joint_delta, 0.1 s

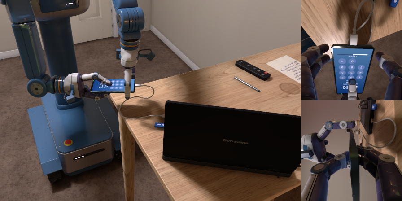R joints 109 -10 92 125 -84 15, 622 44 99, 44 90 2, 0 2 -100, 3, tips 0 -8 145, 12 12 146, -12 12 146. L joints 127 -13 69 13 -55 157, 649 109 101, 3 -6 -100, 89 -44 5, 90, tips 0 56 147, 12 -51 147, -12 -52 147. Torso joints 651. Camera 1412 -195 705, -69 35 -63, 44 90 3

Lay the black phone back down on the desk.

R491482479520500508497t500522487i500481491m500481491 L503484492490480521496t500500499i500496500m500497500
